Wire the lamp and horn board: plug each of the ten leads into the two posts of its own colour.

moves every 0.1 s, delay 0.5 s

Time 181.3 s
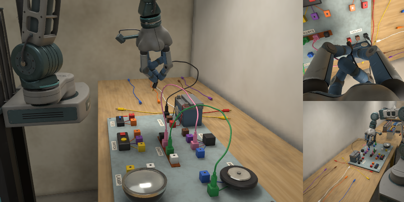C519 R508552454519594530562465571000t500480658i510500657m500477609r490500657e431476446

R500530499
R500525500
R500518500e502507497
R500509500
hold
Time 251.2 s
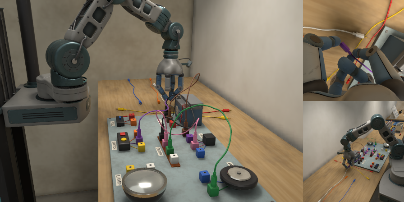C519 R519585512497599490475489404010t500448657i510500657m500477609r491500657e467486485

hold
Rt500510500
Rt500518503
Rt500517503
Rt500519500
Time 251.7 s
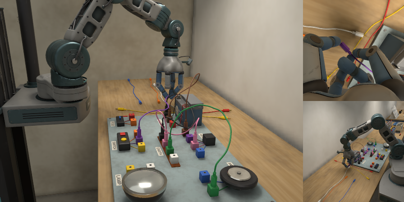C519 R519584512497599490475489404010t500448657i510500657m500477609r491500657e467485485

Rt500517498
hold
Rt500513497r503500499
Rt500513496r505500498
Rt500511497i497500499r506500498
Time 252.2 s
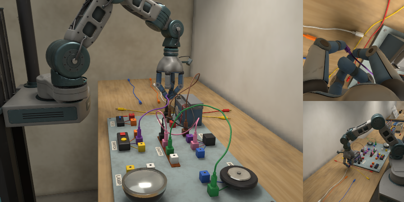C519 R519584512497599490475489404000t500468659i510500657m500477609r491500657e467485485

Rt500506498i495500498r507500497
Rt500502499i493500497r508500496
Rt500498499i492500496
R500499499
R501494498501501500500t500496501i498500499r501500499
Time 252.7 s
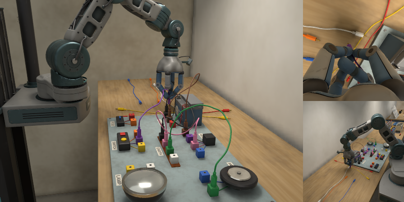C519 R519584512497599490475489404000t500484657i510500657m500477609r492500657e467485485

R501487496501502500500t500495501i496500498r502500498
R501476493502503499500t500494502i495500497r502500497
R501466489502505499500t500498501i493500496r504500496
R502455485503507499500t500502500i493500495r506500496
R503449481504508499500i493500495r508500496
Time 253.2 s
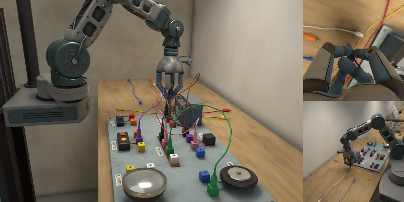C519 R519583511497599490474490404000t500481657i509500657m500477609r492500657e467485484

R504450472503509499500
R506456463501510500500
R508468454499511502500
R509480447497510503500
R509492443495509503500
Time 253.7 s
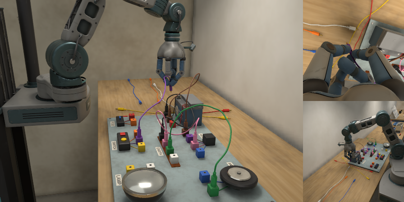C519 R520563505499600496465495407000t500478658i508500656m500477609r491500656e459479476

R509501442494509503500
R509506442493509504500
R510510441492508504500
R510516443490507504500
R509521445489507505500
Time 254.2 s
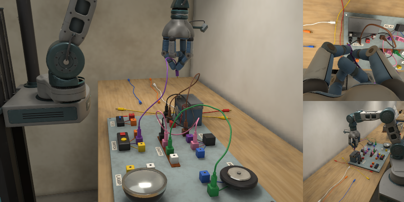C519 R524548480496600494448493415000t500479658i508500656m500477609r492500656e457477469

R507525452489505506500
R506527462489504505500
R503529475492502504500
R502530487495501502500
R501532494
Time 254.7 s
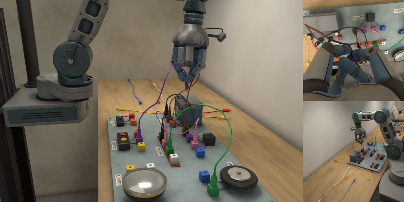C519 R529553449487598483437478425000t500479658i508500656m500477609r492500656e472480470

R500530499
R500524500
R500517500
R500509500e500504496
R500503500e498503497
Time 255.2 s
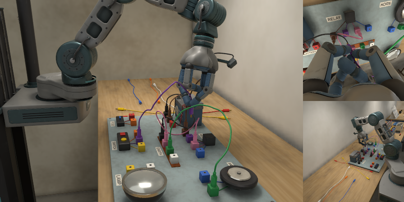C519 R530569437480594473436467431000t500479658i508500656m500477609r492500656e481486468

hold
hold
R500503499
R499506497
R499507497
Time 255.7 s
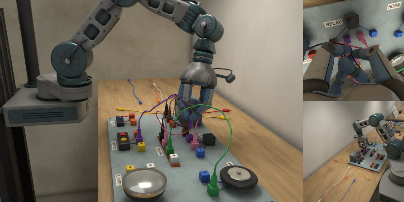C519 R530577437480594473436467431000t500479658i508500656m500477609r492500656e481489466

R499506498
R499506499
R500505500
R500503500
Rt500502499i499500501r502500501
